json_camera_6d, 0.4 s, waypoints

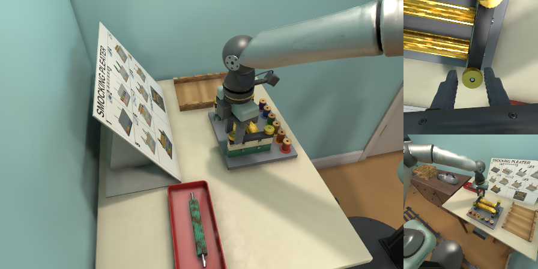R 82 -2 727, 1 70 71, 46 63 -63, 35. Camera 612, -1 -71 -71
{"arm": {"position": [0.082, -0.002, 0.727], "rotation": [0.886, -0.337, 0.319, 0.464, 0.625, -0.628], "gripper": 0.035}}

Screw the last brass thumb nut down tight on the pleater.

{"arm": {"position": [0.082, -0.011, 0.718], "rotation": [0.881, -0.344, 0.326, 0.474, 0.622, -0.624], "gripper": 0.035}}
